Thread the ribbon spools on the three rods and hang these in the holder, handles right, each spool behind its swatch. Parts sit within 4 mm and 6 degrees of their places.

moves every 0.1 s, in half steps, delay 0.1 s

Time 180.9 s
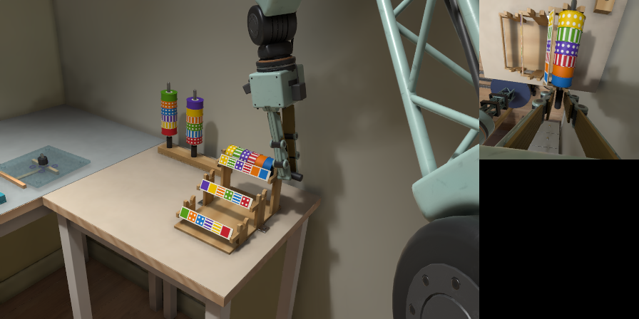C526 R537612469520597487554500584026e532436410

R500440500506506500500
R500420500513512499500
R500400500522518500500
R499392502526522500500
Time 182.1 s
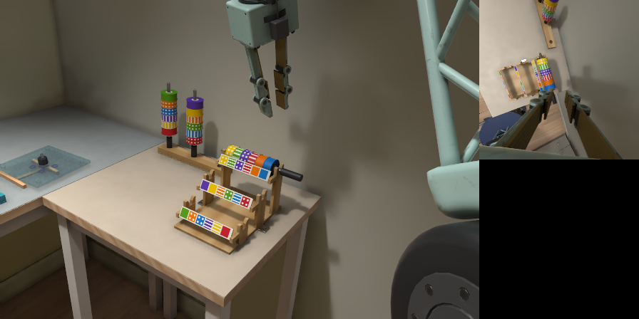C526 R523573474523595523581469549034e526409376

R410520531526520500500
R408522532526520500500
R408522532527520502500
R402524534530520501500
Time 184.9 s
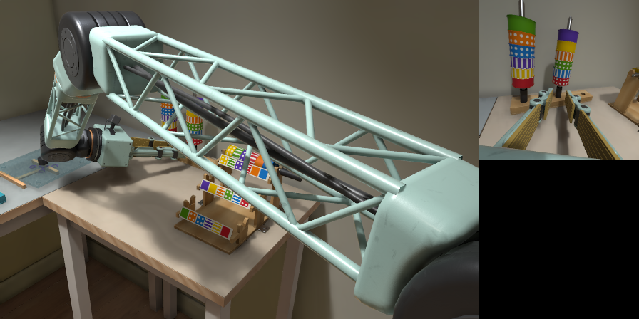C526 R461634530582525551553500415034e448537417

hold
R507504505
R513504510
R520508514
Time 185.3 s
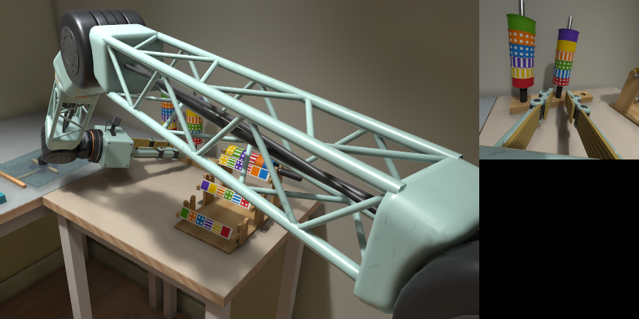C526 R462634530582524552554500416034e449536417

R526508515
R528508517
R526508517
R520506514
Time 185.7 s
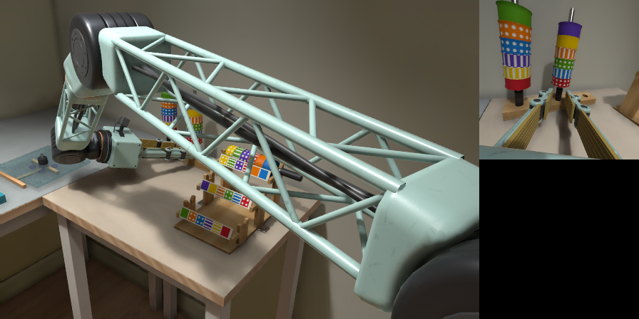C526 R467636534582524552553499415034e452537420

R515506510
R509502506
hold
hold
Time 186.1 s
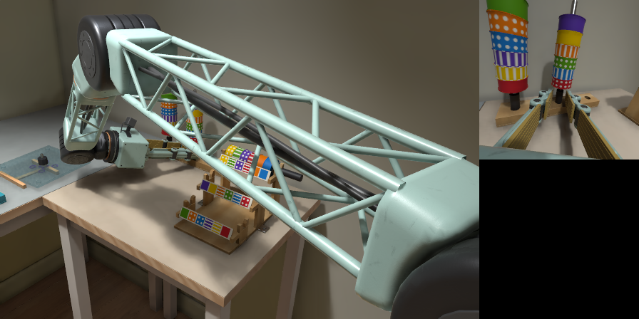C526 R470637536582524552554499416034e454538421

R500502500500500500466
hold
hold
hold
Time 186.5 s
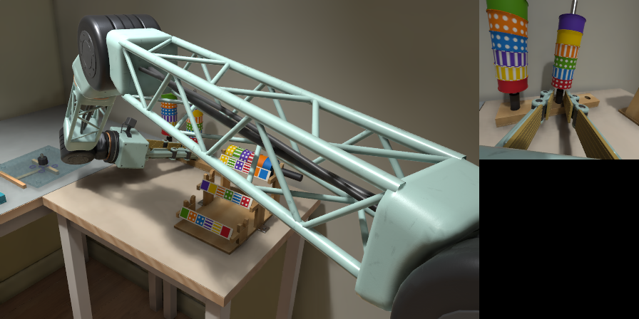C526 R470637536582524552554500416021e454538421

hold
hold
hold
hold
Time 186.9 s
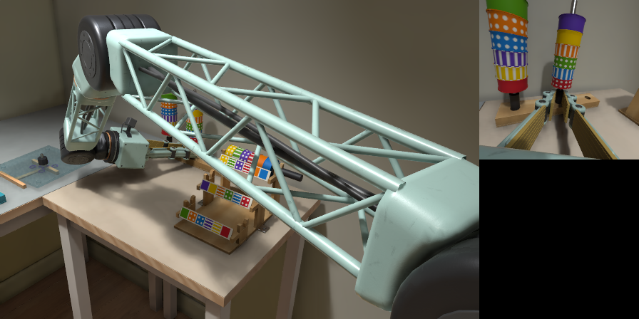C526 R470637536582524552554500416017e454538422

R500486500
R500472500
R499460497
R495454491499500502500
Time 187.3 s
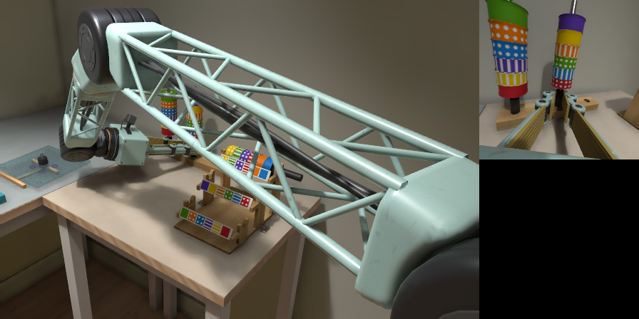C526 R470633536582524552554500416017e454535421

R484448474496496500500
R473444459489492500500
R464442449480486501500
R460438443474484500500
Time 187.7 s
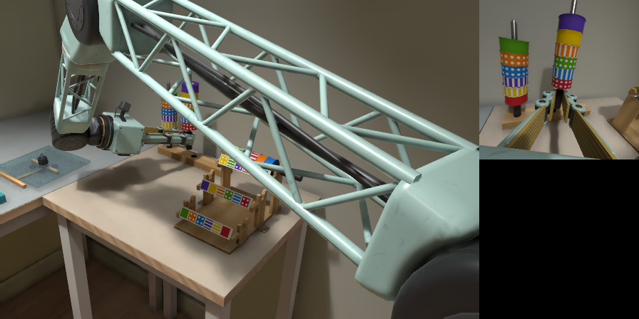C526 R466622530578527557560496420017e452519418

R460432439471482502500
R458430438471482502500
R457428435470482501500
R455430435470480501500
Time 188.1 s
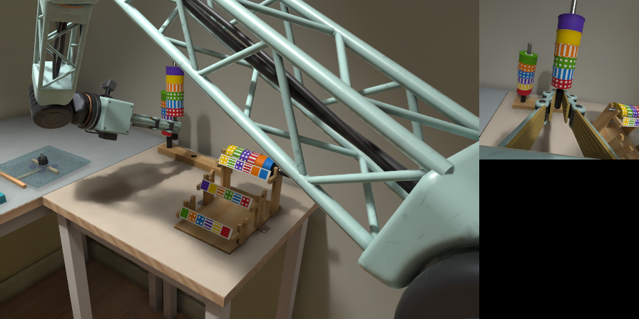C526 R457608516568538563573481434017e451490407

R459430436470480501500
R464432438470480501500
R476438441470480501500
R491446441470478501500
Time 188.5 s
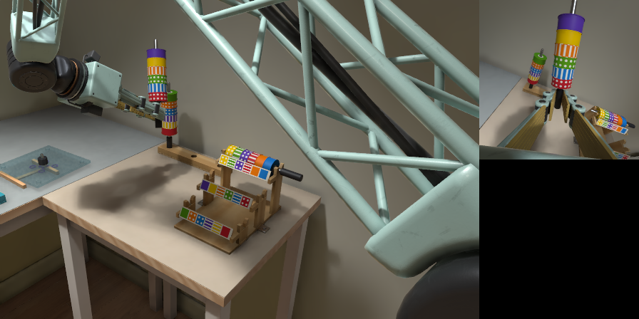C526 R449594503556552564583469453017e454464393

R514454443470478501500
R534462447470478501500
R553472452470478501500
R571478453470478501500
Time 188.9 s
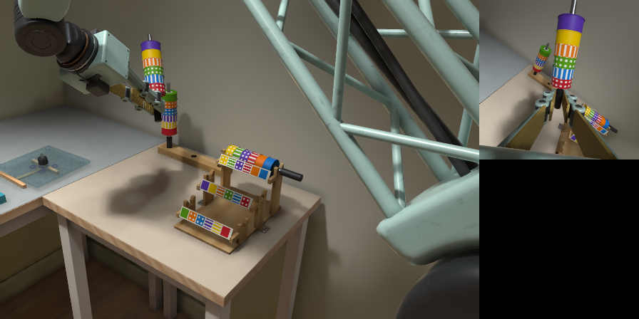C526 R453584490545565562589461477017e465442383

R582484455470478501500
R591486456470478501500
R594488458470480501500
R595488456470480499500
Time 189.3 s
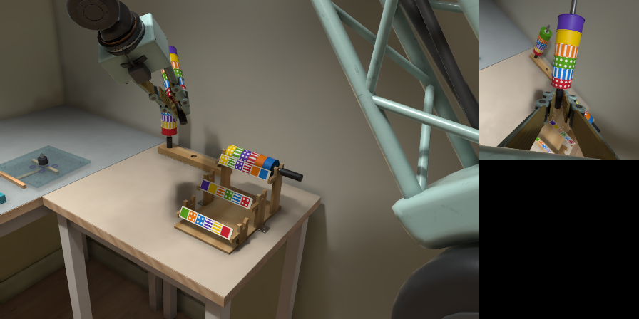C526 R472581480533577554591459503017e484425377

R592488457470478499500
R594488458470478499500
R590488458470480499500
R584490462472480500500
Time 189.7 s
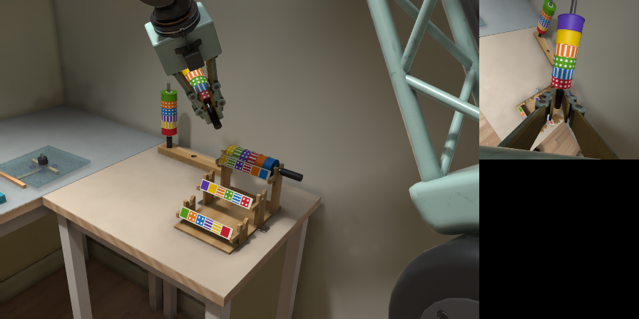C526 R492579470525587542588462527017e503413373

R579490463474480500500
R579492465475480499500
R576494466475482499500
R570508470475480499500
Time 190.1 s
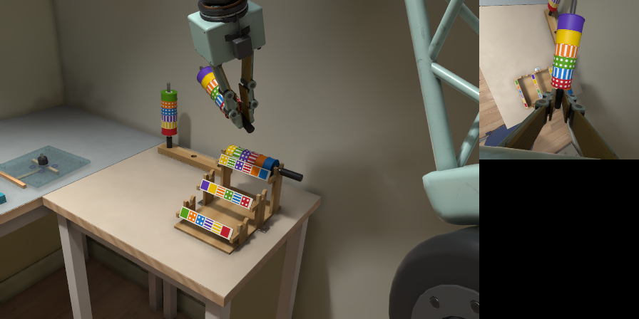C526 R509577462519594528582469548017e518406369

R565522472474478500500
R552542478472478500500
R540562481472478500500
R525582486472476500500
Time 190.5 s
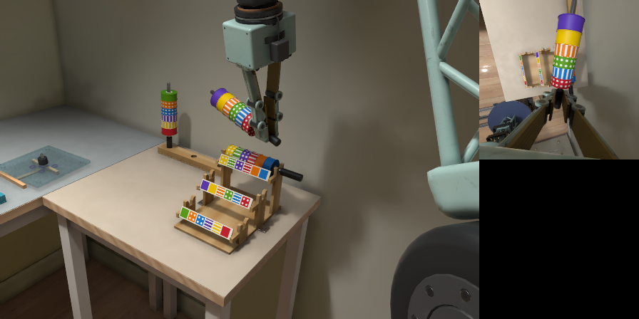C526 R522584456516598512572480566017e527407374

R519594490475476499500
R511592494477478499500
R509582493480482501500
R509558495487486501500
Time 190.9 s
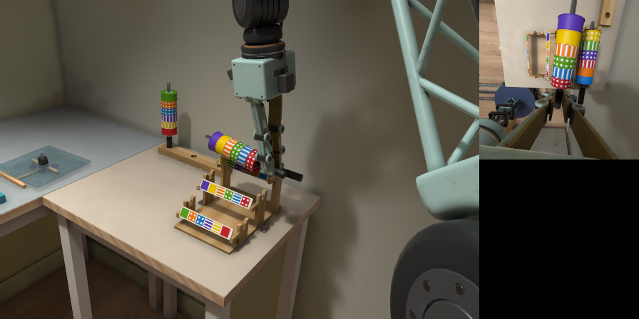C526 R525604453516598494559495580017e527420393

R505534498493492501500
R501512496497496501500
hold
hold
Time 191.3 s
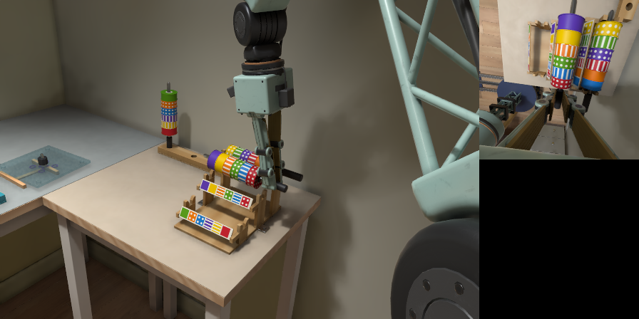C526 R526611453516598489555500584017e526428401

hold
R500510500500500500500
R500520500499500497500
R503528499498500495500
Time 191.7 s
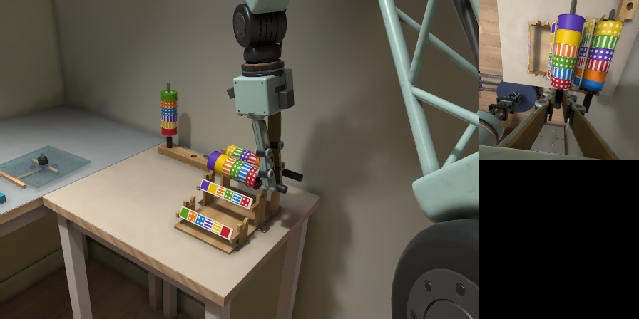C526 R527612453517598489555500584017e526428401

R505526498496500494500
R508516497
R509506495
hold
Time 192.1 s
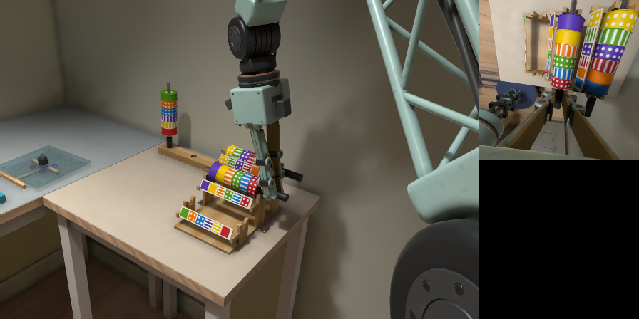C526 R528617452520597486555500584017e524433405

hold
R501498498
hold
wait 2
R492500503
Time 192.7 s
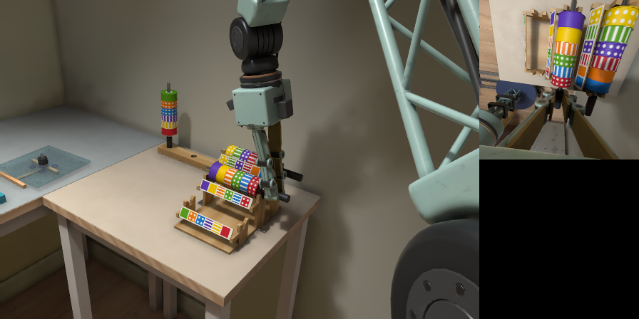C526 R528617452520597487555500584017e525432405

R486504507
R489514506
R497524503
R501524503
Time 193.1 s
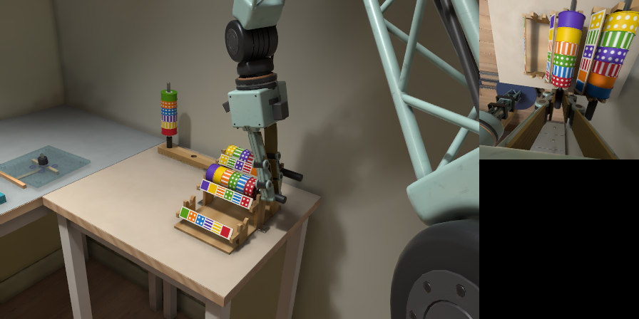C526 R526619453521597486555500584017e523434407

R502516501
R500508500
hold
hold
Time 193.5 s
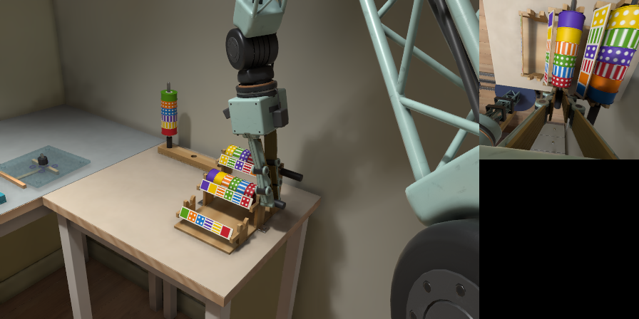C526 R527622453520597487555500584017e523437409

R500500500500500500510
R500500500500500500509
hold
hold
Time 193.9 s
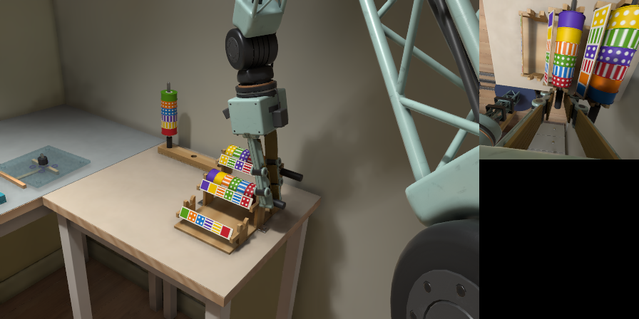C526 R526622453520597487555500584027e523437409

hold
hold
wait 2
R500486500
R500470500
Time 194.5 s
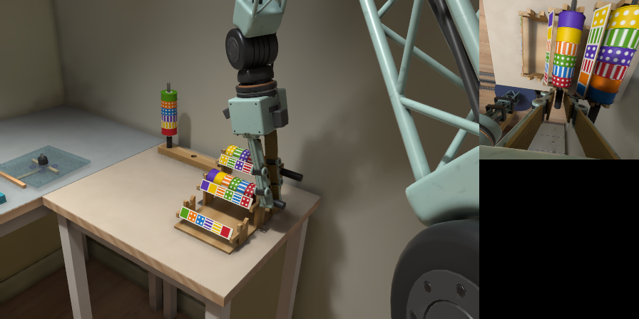C526 R527622453520597487555500584026e523437409

R500442500506506500500
R499420502514512501500
R496406500523518501500
R488412508527522502508
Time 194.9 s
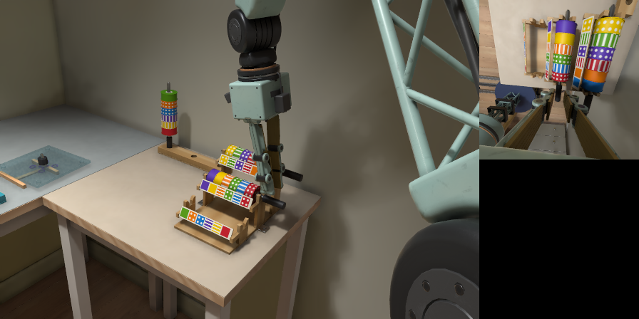C526 R526611453519598491558496581026e525427400

R466438521527524502500
R448466533528522500500
R429494543526522500500
R422506549525520501500
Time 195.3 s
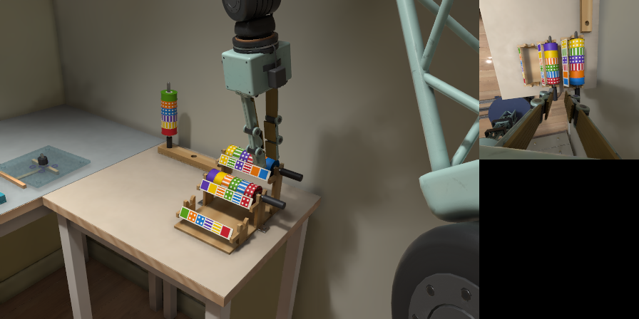C526 R520597457518598509571481567034e523416386

R422512551525520501500
R423512547525518501500
R425510548525518501500
R425512548526518504500
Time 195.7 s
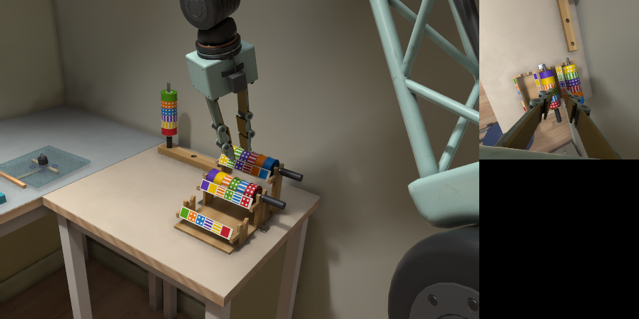C526 R503598467520595524581470551034e511420387

R425512548526518504500
R422510549527518502500
R415512557530520501500
R411514557532522502500
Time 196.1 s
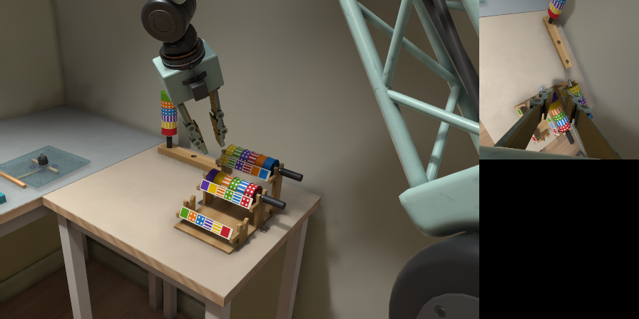C526 R487600478523590537588464532034e498426389

R408514558533522503500
R407514560533522503500
R407514560534522501500
R407514560534520501500
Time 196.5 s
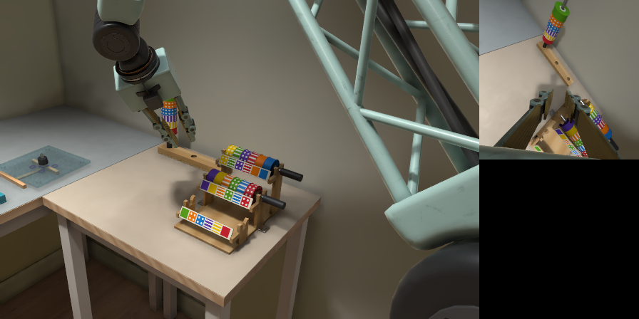C526 R467603490530581550592461508034e481439392

R407514560536520501500
R408514558536522501500
R407514560536522501500
R409514561534520501500
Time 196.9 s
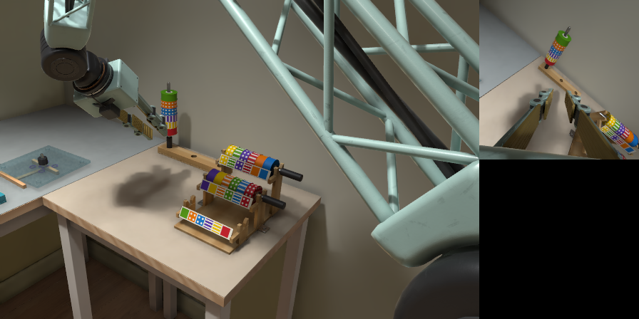C526 R447606503540569561591463482034e462457395

R412516560534520501500
R428522557536520501500
R449528557537520500500
R478536560535518499500
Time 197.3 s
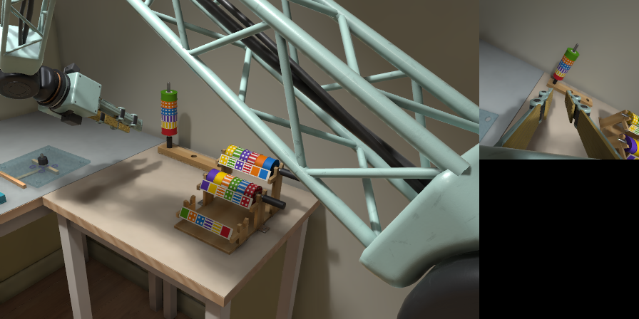C526 R428609515551555566586470458034e446482398

R502548559533518498500
R528556561534518501500
R543562560534516501500
R554560558531516497500
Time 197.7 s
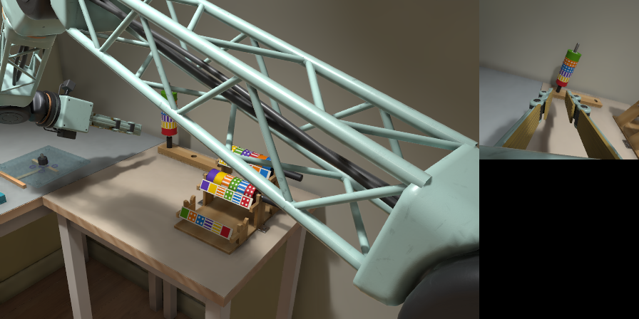C526 R427618528563541566577482438034e440512405

R552560553529516498500
R546554546526514500500
R536540534520510497500
R525528523514504497500
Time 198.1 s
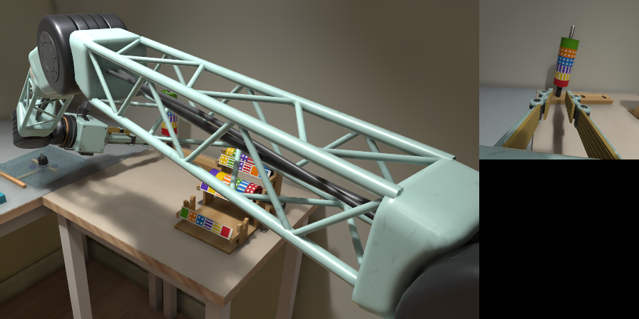C526 R438630540572529563567496426034e443541413

R513514510508500497500
hold
hold
hold
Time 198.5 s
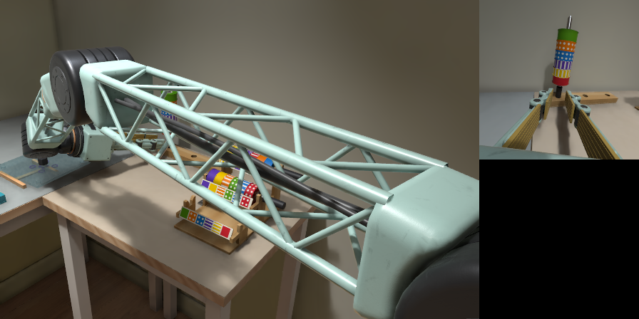C526 R441634543574525563565500424034e444551414

R506502507
R513506511
R519508516
R522508520
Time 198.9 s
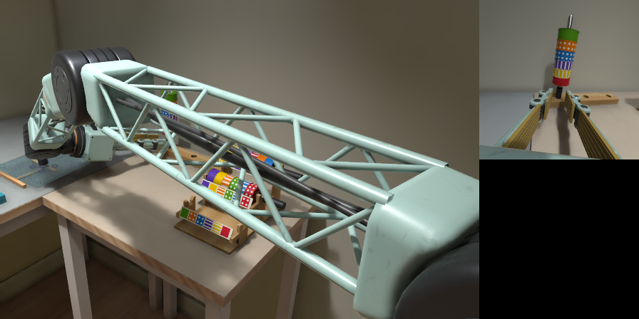C526 R442634544574524563565500424034e445551415

R524508520
R524508520
R519506516
R514504512
